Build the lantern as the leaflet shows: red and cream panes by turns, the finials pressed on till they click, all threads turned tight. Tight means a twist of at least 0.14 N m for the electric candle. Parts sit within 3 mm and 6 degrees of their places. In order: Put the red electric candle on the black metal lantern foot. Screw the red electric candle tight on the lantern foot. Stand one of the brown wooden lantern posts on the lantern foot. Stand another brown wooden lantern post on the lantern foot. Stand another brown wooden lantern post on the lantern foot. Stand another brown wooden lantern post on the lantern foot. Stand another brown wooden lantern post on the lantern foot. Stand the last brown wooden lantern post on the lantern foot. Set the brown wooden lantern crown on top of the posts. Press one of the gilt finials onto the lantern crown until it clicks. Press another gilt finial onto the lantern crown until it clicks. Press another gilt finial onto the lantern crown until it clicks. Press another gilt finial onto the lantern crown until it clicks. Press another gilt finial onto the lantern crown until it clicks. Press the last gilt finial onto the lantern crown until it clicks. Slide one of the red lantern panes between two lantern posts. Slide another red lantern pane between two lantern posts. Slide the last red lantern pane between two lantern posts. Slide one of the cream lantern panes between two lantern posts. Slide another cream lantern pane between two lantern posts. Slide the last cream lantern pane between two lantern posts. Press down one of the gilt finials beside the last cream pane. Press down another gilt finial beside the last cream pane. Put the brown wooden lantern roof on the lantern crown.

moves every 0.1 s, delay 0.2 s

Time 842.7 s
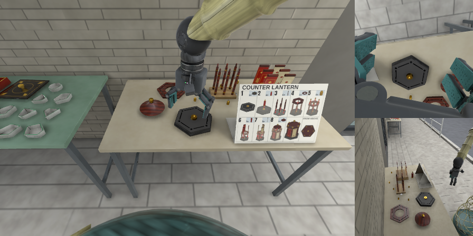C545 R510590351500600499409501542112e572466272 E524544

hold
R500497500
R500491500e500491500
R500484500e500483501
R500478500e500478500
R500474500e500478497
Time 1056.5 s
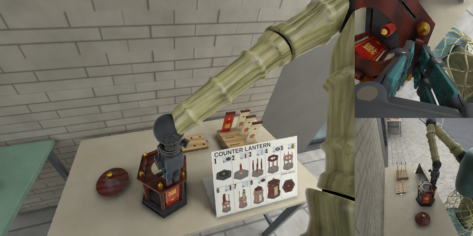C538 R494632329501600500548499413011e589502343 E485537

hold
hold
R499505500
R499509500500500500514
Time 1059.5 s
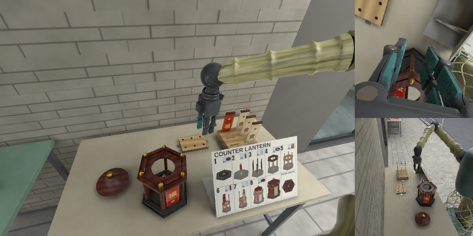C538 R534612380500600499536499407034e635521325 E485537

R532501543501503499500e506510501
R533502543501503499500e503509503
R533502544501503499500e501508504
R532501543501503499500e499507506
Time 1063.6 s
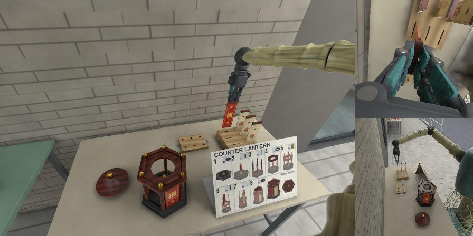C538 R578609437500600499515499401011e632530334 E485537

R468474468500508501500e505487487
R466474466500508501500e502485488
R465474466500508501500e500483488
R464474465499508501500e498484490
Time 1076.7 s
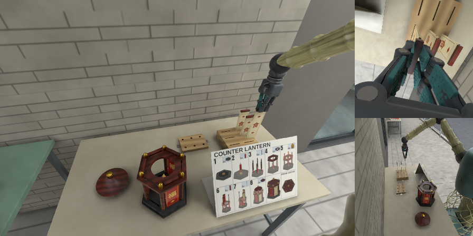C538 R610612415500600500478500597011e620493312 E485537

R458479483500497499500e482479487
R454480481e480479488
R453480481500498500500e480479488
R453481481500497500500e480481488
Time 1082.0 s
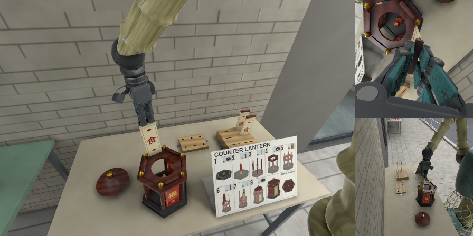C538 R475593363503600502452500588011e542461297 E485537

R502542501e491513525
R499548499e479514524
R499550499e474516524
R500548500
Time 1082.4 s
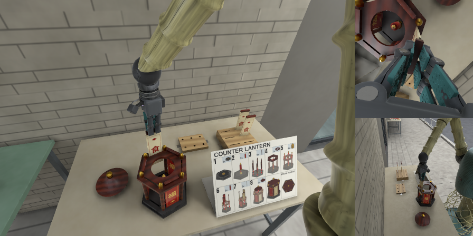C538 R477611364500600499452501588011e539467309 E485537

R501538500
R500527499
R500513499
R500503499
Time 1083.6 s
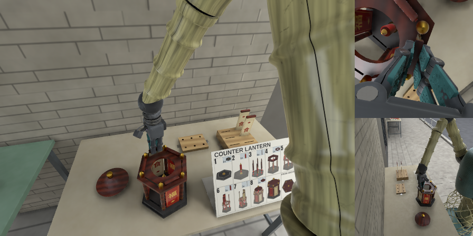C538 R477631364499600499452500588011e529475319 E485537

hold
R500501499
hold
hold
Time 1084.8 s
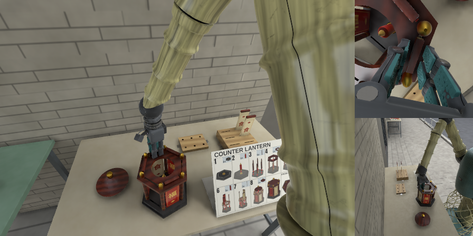C538 R477635364499600499452500588026e526476321 E485537

hold
hold
R500482500e511492492
R501465500e521484483
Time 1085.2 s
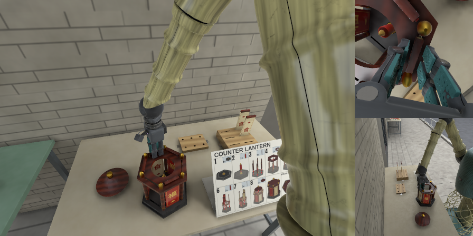C538 R477634364499600499452501588026e526476321 E485537

R506457502e526482479
R511457505500501500508e530484480
R521465511e533488486
R531475518500502499500e534492492
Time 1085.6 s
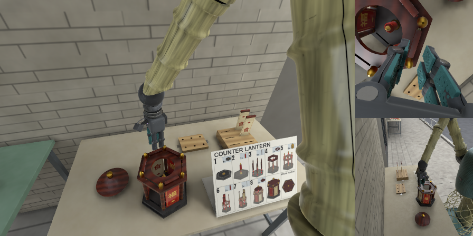C538 R480616366499600499453500588033e538469312 E485537

R540487522500503499500
R545496524500503500500
R548501526500503500500e532504507
R549502526500503499500e531506508
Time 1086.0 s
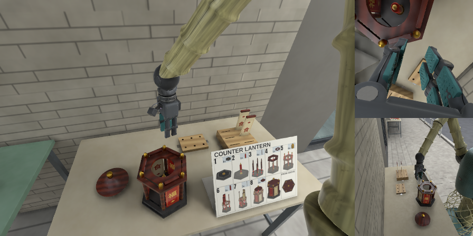C538 R496611374499600499456500590034e553467311 E485537

R549502526500503499500e529506506
R549502526500503499500e528507505
R549501526500503499500e528508505
R549501526501503499500e528508505
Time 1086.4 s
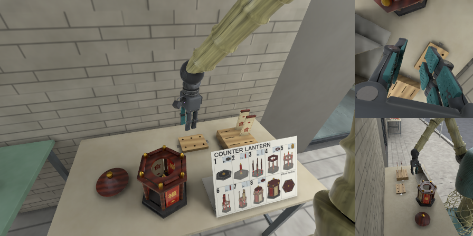C538 R518612385499600499460501592034e567470314 E485537

R549501526501503499500e527508505
R549502525500503499500e525510505
R549502526500503499500e525511505
R549502526501503499500e524511506
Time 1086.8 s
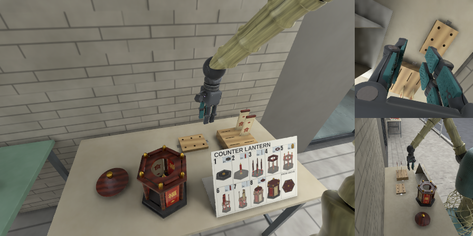C538 R540612396499600499464501593034e581475316 E485537

R549501526501503499500e524512506
R548501526500503499500e523513506
R548501526501503499500e522514506
R549501526501503499500e521514506
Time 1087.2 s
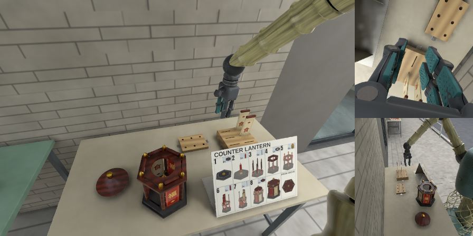C538 R565613409499600499469501595034e593481318 E485537

R549501526500503499500e520516507
R549501526500503499500e520517508
R548501526501503499500e519517508
R546502525501503499500e517518509
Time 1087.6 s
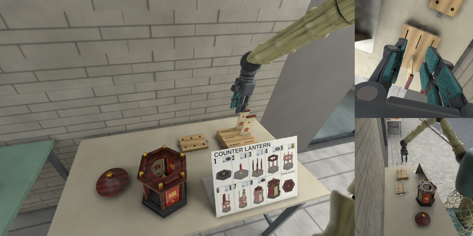C538 R587614420499600499474501596034e603488321 E485537

R542507522500503499500e515519511
R537513520
R529525516501502500500
R520533511
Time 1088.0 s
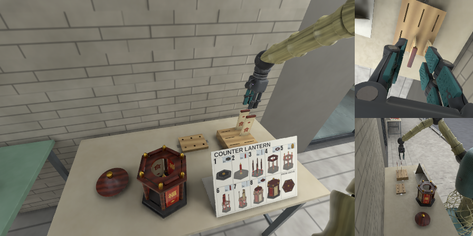C538 R604617428500600498477501597034e610497326 E485537

R510532505
R501525502501500499500e501512510
R498513500
hold
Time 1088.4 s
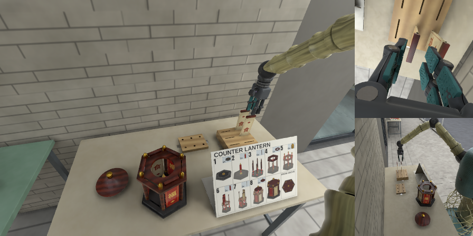C538 R610632431500600499478501598034e612505332 E485537

hold
hold
hold
R499506499
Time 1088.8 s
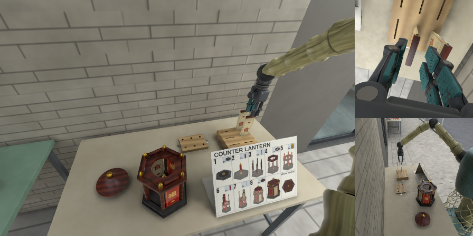C538 R610632432500600500478500598034e613506333 E485537

R500513499500501500500
R500514499
R499511500
R499505499
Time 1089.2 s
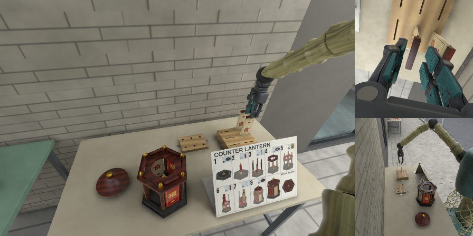C538 R610637431500600499479501598034e612508334 E485537

hold
R499499499
R499500500500500500466
hold
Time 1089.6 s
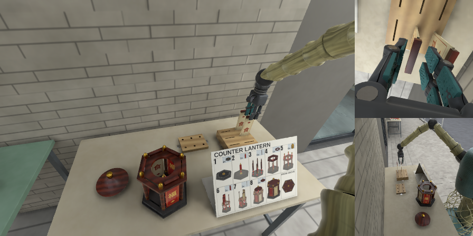C538 R610638431500600500479500598034e612508335 E485537

hold
hold
hold
hold
R500489499
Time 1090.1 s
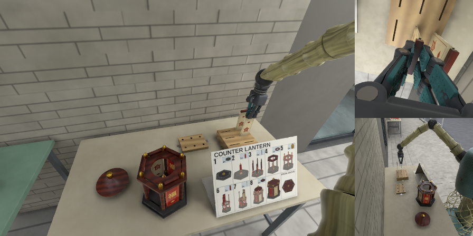C538 R610638431500600499479501598011e612508335 E485537

R500478499e502491491
R499473499e501490490
R498473499e499490491
R499469500e499487489
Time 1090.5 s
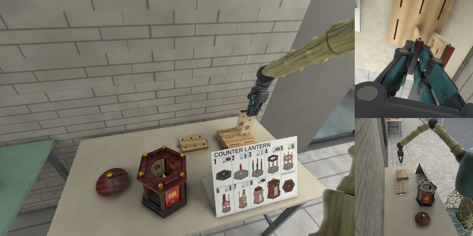C538 R610629431500600500479500598011e612505332 E485537

R498464500500499500500e499485488
R492460497500495500500e498484486
R484460494500491499500e497483485
R472465491500490499500e494481485
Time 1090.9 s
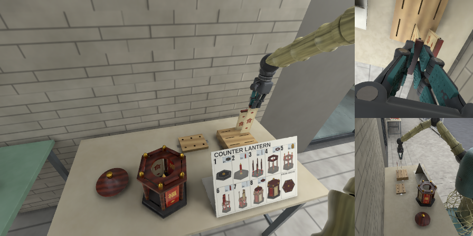C538 R608616431499600500476500597011e612499326 E485537

R463473486500489500500e491481486
R459478482500488500500e490481484
R456479478501488500500e491481483
R456479475501488500500e492481481
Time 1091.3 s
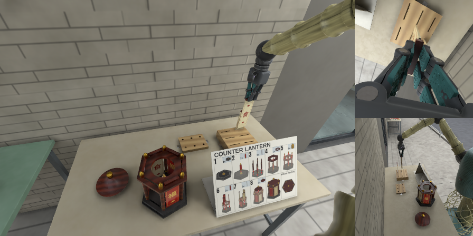C538 R594603425500600501460500591011e608490319 E485537

R456478473500488500500e493481480
R458478471500488500500e494482480
R460479469500488500500e495482478
R461479468500488500500e496484477
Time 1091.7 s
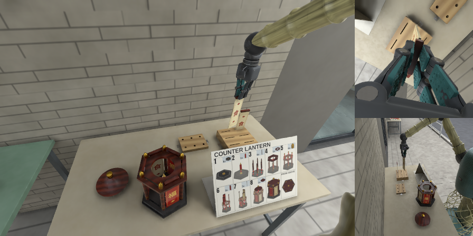C538 R575594414501600502443499582011e605481310 E485537

R463479466500488500500e497485476
R464479465500488500500e498486475
R465479464500488500500e499487475
R465479463500488500500e500488475
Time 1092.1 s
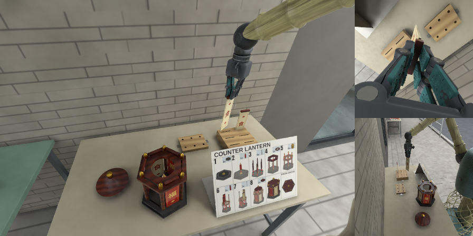C538 R558585400501600503429498571011e602474299 E485537

R466479463500488500500e505492477
R472482468500490500500e527509489
R478486474500492501500e542522501
R483489479500493501500e538523505
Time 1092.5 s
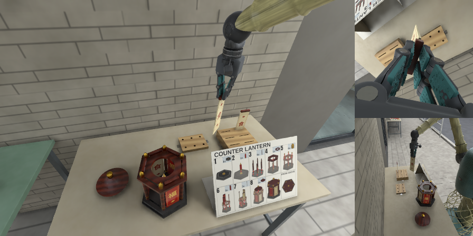C538 R544575385501600505418498557011e607471291 E485537

R479486475500491501500e529520504
R470481466500489500500e522516503
R466478461500488499500e514510502
R466479461500488499500e511511506
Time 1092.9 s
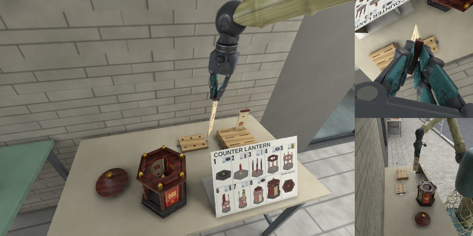C538 R532568370501600506410498543011e619480291 E485537

R468481463500488500500e514518516
R469482465500489500500e513522524
R468488466499489500500e507523531
R468498467499489500500e501523536
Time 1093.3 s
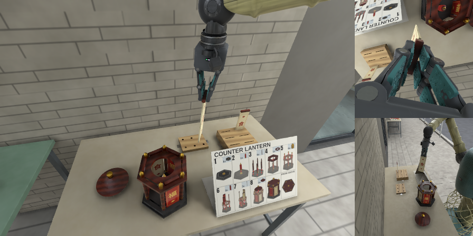C538 R519560356501600508404499528011e624486296 E485537

R470512472500490500500e498525541
R475526478500490500500e493520537
R483537486499490500500e491513526
R491542492499490500500e494511520
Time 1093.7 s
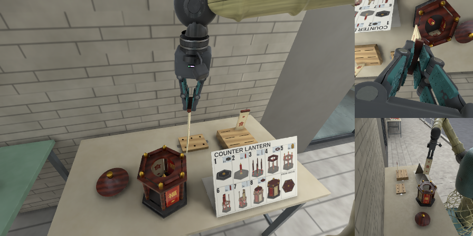C538 R507565344501600509401500512011e622494312 E485537

R496539496499493500500e497511516
R499531499e498508512
R500520500
R499507500
